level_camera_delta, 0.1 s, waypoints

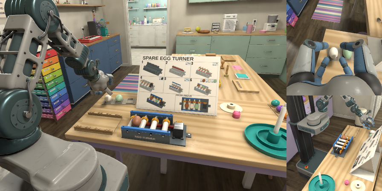R -233 386 893, 9 68 73, 68 49 -54, 55, tips 0 -37 158, 37 0 157, 0 37 157, -37 0 157. Base. Camera 493, -2 44 90, 100 4 0

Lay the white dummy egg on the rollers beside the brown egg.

R501504508476500503502t500499500i502500500m500501500r498500501 B500500500
